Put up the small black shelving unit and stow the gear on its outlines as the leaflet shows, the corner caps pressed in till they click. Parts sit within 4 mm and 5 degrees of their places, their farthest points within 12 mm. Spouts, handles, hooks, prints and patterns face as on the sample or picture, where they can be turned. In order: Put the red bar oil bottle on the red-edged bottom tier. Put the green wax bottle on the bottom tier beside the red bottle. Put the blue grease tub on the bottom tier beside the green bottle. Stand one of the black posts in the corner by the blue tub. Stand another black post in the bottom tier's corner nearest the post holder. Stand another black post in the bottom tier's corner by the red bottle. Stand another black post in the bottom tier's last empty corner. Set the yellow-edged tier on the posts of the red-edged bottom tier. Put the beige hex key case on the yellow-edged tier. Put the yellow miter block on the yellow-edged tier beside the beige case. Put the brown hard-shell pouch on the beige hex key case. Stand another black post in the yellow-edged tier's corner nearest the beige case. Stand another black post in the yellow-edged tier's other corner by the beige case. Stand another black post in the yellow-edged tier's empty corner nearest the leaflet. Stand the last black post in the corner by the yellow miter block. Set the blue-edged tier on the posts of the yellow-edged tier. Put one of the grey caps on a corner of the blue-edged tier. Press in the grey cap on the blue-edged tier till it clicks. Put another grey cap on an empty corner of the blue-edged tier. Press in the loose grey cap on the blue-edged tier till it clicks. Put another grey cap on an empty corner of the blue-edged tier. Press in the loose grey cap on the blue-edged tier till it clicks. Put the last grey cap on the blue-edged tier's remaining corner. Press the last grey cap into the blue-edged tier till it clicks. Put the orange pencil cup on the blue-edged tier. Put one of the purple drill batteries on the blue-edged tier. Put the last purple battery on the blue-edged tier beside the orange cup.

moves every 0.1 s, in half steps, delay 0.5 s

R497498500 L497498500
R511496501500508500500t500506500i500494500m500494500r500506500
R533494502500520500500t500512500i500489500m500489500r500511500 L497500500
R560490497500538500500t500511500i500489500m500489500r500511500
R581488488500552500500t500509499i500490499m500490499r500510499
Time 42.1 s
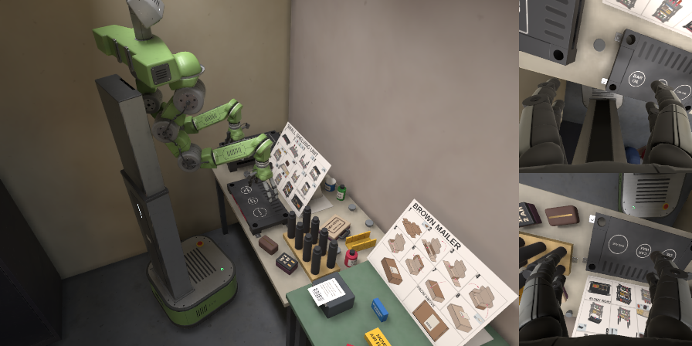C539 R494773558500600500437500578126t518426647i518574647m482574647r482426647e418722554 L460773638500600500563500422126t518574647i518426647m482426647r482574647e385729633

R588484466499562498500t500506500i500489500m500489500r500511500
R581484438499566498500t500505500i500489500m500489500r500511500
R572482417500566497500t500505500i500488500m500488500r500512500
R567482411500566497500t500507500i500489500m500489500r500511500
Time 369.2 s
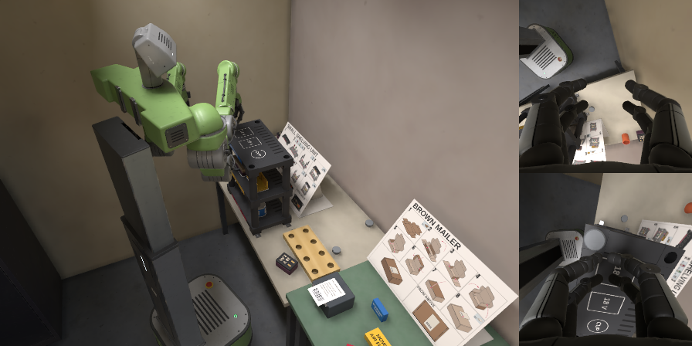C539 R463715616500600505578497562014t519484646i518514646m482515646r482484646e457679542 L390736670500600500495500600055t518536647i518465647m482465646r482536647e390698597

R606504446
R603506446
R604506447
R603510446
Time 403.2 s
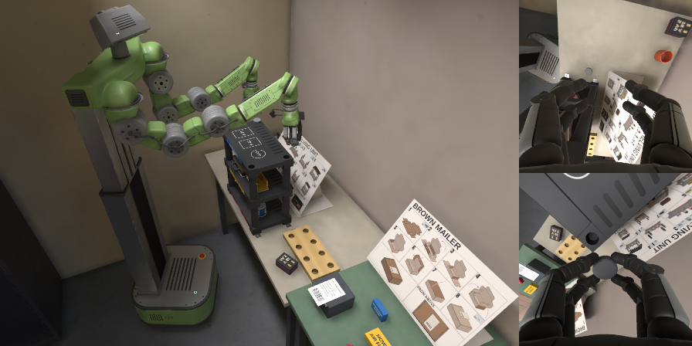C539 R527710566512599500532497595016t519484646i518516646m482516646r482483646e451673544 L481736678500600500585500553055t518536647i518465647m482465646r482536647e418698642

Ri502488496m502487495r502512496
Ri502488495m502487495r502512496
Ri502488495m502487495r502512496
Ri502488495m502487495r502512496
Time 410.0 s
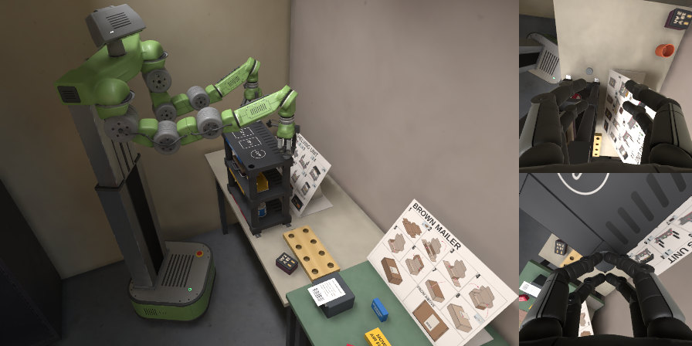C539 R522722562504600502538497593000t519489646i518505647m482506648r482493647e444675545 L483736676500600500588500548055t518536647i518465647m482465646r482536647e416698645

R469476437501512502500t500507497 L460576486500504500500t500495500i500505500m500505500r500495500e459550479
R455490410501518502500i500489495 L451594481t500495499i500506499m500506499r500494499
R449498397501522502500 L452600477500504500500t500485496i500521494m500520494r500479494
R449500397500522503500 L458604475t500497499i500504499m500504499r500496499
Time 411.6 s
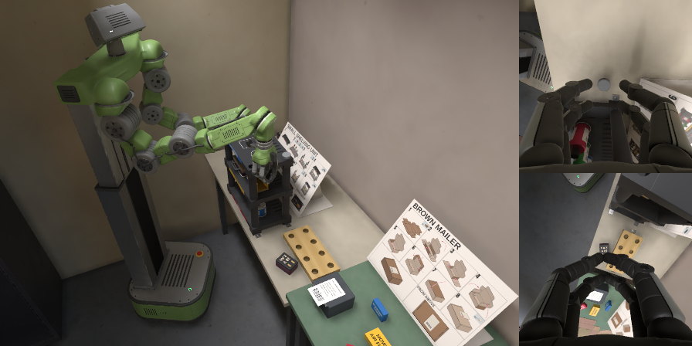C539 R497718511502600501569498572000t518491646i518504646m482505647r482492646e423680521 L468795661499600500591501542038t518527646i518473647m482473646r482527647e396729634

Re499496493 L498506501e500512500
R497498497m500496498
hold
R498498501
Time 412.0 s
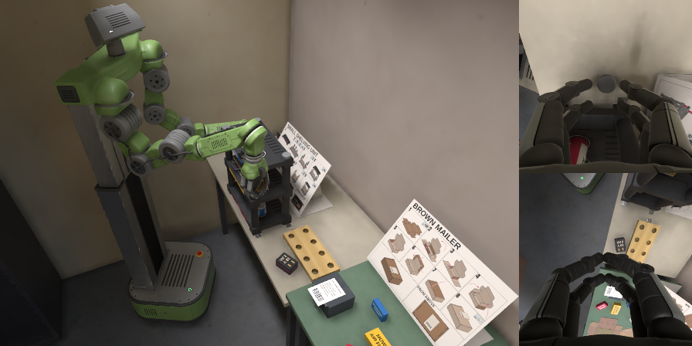C539 R488718492500600501579499562000t518491646i518504646m482505647r482492646e417680513 L469811654500600500591500541038t518527646i518473647m482473646r482527647e397733632

hold
L497502500
Rt500500501i500500501m500502500r500499501 L500516500
Rt500503501r500501501 L501532502503500500500t500498500i500503500m500502500r500497500
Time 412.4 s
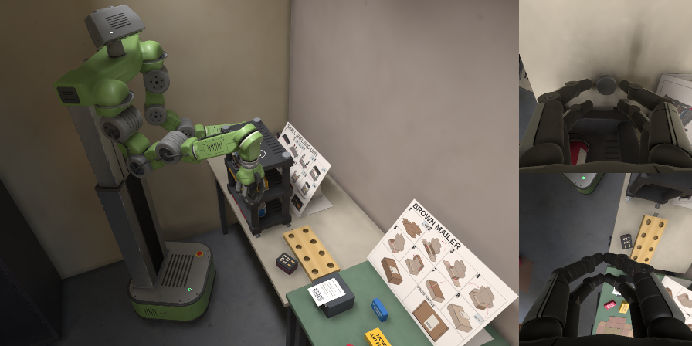C539 R485718487500600500581500558000t518491646i518504646m482505647r482492646e416679511 L469813653500600499592500540038t518527646i518473647m482473646r482527647e397735633

Rr500502500 L501540502t500495500i500505500m500504500r500495500
Rt500505500m500499500 L501538502i500505500r500495500
Rt500504498i500494497m500496498r500504498 L500524500t500495500i500505500m500504500r500495500
Rt500504498i500493497m500494498r500505498 Lt500496500i500505500m500504500r500495500
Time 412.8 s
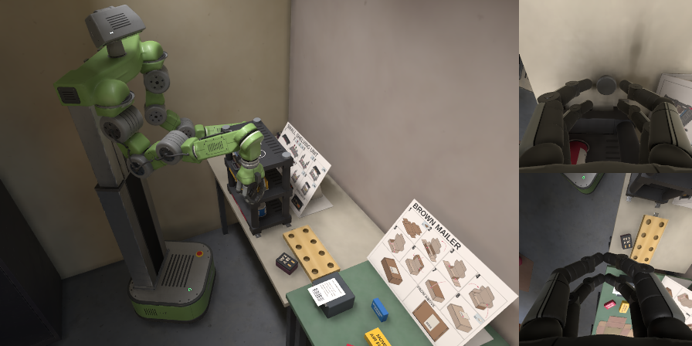C539 R485718487500600500581500558000t518491646i518504646m482505646r482492646e416679511 L470813653500600500592500540038t518527646i518473647m482473646r482527647e397735633

Rr500505498 Lt500496500i500505500m500504500r500495500
Rr500505498 Lt500496500i500505500m500504500r500495500
Rm500495498 Lt500496500i500501500m500504500r500498500
Lt500501500m500504500r500500499
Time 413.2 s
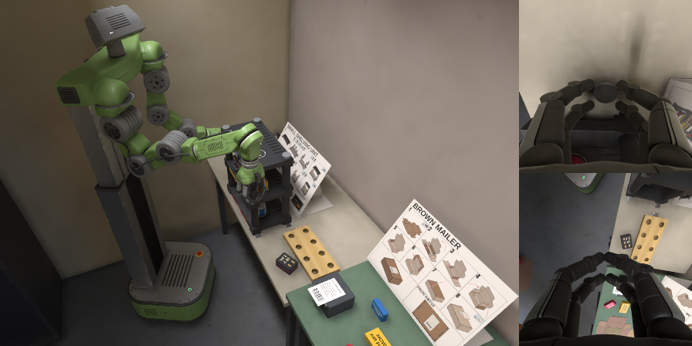C539 R485718487500600500581500558000t518492647i518506647m482507647r482492647e416679511 L470820654500600501592500540030t518523646i518477647m482476646r482523647e399736633

Lt500498499i500506498m500503499r500495498
Rt500503498 L498498501t500494498i500512496m500508497r500489496
Ri500494497 L498484501
L497470500t500494498
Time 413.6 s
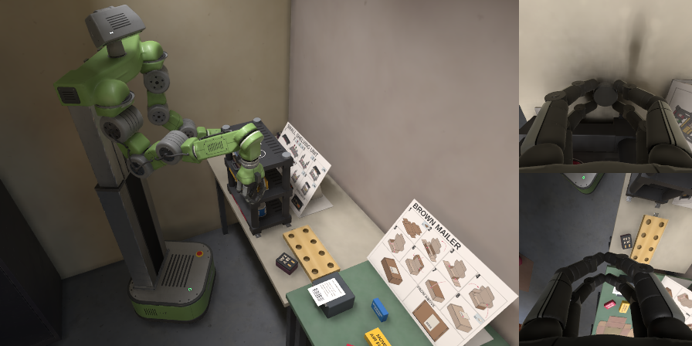C539 R485718487500600500581500558000t518493647i518505647m482506646r482493646e416679511 L470822654500600501592500540021t518518647i518481647m482480646r482518647e399736633

Ri500495498 L497462500
L497466500
L497478500r500490497
Rr500504498
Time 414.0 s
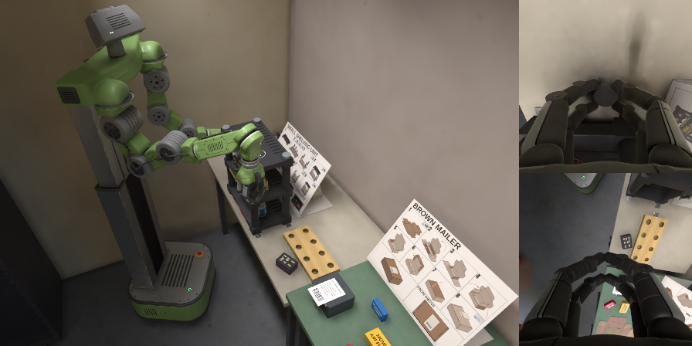C539 R485718487500600500581500558000t518493647i518505647m482506646r482493646e416679511 L470821654500600501592500540018t518517646i518483647m482482646r482517646e399736633

Rt500503499m500496498 L500498500
hold
Ri500496498
hold
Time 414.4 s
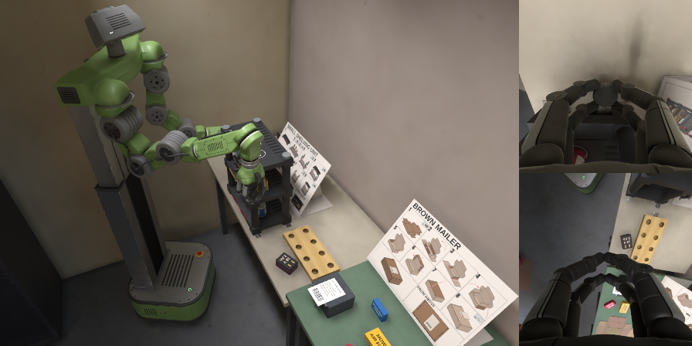C539 R485718487500600500581500558000t518492646i518505647m482506646r482493646e416679511 L470815654500600501592499540016t519516646i518484646m482483646r482517646e397735633

Rt500503498 L502488506
L507470518500502500500
L517444530
L526422541500504500500
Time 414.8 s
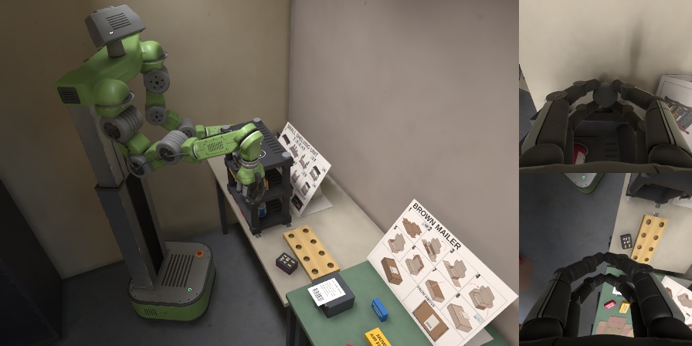C539 R485718487500600500581500558000t518492647i518505647m482505646r482493646e416679511 L470814654500600501592500540016t519516646i518484646m482483646r482516646e397735633

L537404545500506500500t500494498i500511496m500508498r500489497
L538398543498508501500
Rt500502499 L542396535498506501500i500512496m500509497r500488496
L544396531500506500500
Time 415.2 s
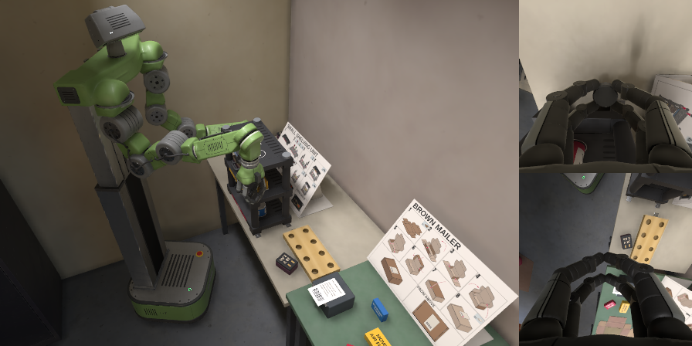C539 R485718487500600500581500558000t518492646i518505646m482506646r482493646e416679511 L471810656500600501592500540016t519516646i518484646m482483646r482516646e398734633

L546396521500506500500
L550396510500506500500
L554396499500506500500
Rm500497498 L556398490
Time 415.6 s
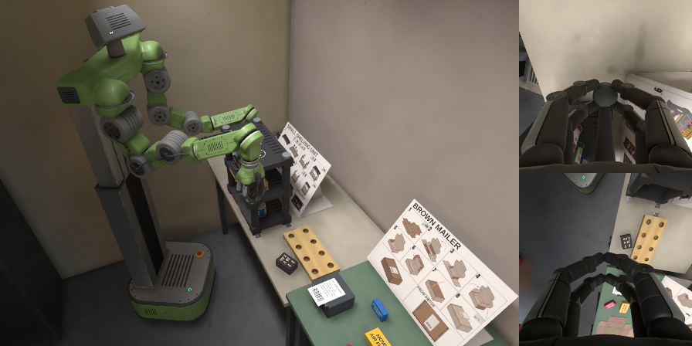C539 R485718487500600500581500558000t518492646i518505646m482506646r482493646e416679511 L479791664500600500593500536016t519516646i518484646m482483646r482516647e405728637

Rr500503498 L559400480500502500500
L561402470500502500500
L562406462
L561410455500502500500
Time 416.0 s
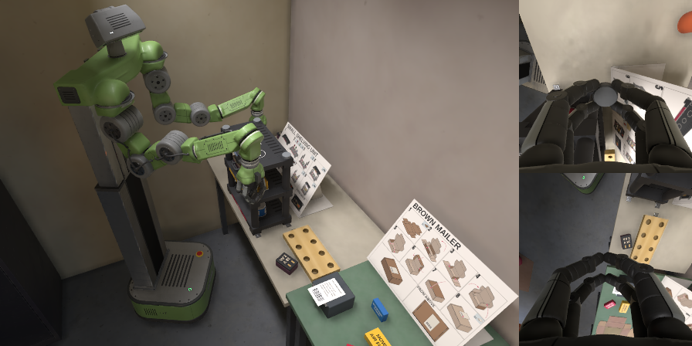C539 R485718487500600500581500558000t518492646i518505646m482506646r482493646e416679511 L489770668500600500595500532016t519516646i518484646m482483646r482516647e415718641

L558414447
L549418436
L537422423
L521432410499498498500
